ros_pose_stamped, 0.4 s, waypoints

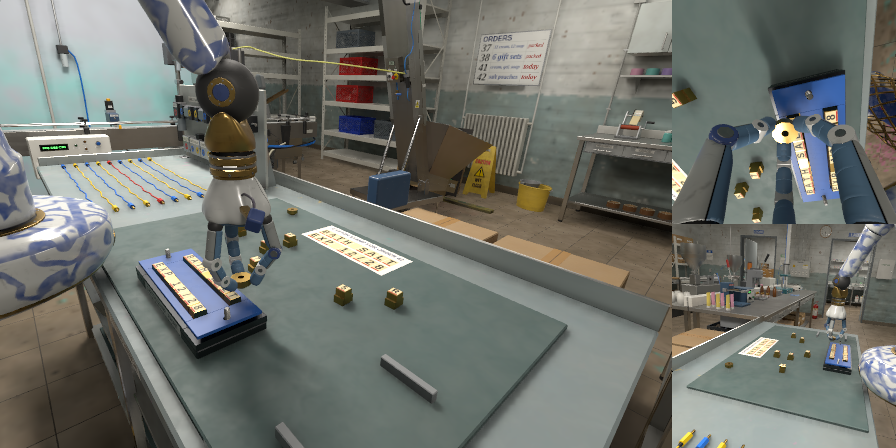R 356 -261 84, 1 -1 -100, -75 67 -2, 23, tips 0 -19 147, 17 10 147, -17 10 146. Base. Camera 153 -697 346, 61 71 -35, 76 -64 4
pose: {position: {x: 0.3556, y: -0.2606, z: 0.0843}, orientation: {x: -0.408, y: 0.913, z: -0.008, w: 0.004}}
gripper: {position: 0.0231}
thumb: {thumb_x: 0.0000, thumb_y: -0.0190, thumb_z: 0.1467}
index: {index_x: 0.0174, index_y: 0.0100, index_z: 0.1470}
middle: {middle_x: -0.0169, middle_y: 0.0098, middle_z: 0.1460}
base: {forward: 0.0000, left: 0.0000, turn_left: 0.000}

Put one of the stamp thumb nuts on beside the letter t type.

pose: {position: {x: 0.3217, y: -0.2901, z: 0.0832}, orientation: {x: -0.425, y: 0.905, z: -0.008, w: 0.003}}
gripper: {position: 0.0081}
thumb: {thumb_x: 0.0000, thumb_y: -0.0083, thumb_z: 0.1421}
index: {index_x: 0.0030, index_y: -0.0004, index_z: 0.1390}
middle: {middle_x: -0.0047, middle_y: 0.0029, middle_z: 0.1396}
